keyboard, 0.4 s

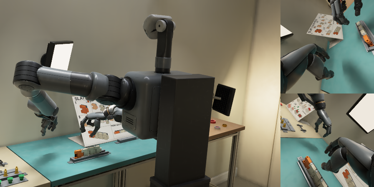R -235 521 1595, -33 94 7, -89 -33 30, 33, tips 17 22 123, 26 72 124, 6 72 125, -13 40 66. L -434 519 1577, -23 94 26, -35 17 -92, 45, tips 17 -16 124, 26 -77 125, 6 -78 125, -13 -41 66. Camera 1504, 1 19 98, 100 -6 0

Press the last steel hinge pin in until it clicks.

R> a28 f20 s23 k15 e18 l2
